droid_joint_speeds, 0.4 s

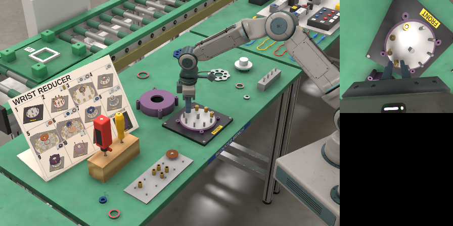R joints -12 51 31 80 -29 57 -11, 585 304 49, 0 0 -100, -87 50 0, 21. Torso joints 532. Base. Camera -707 1140 1152, 70 -41 -59, -51 -86 0

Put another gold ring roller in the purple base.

[-0.11, -0.10, 0.03, 0.00, 0.05, 0.10, 0.10, 0.78, 0.000, 0.000, 0.000, 0.000]
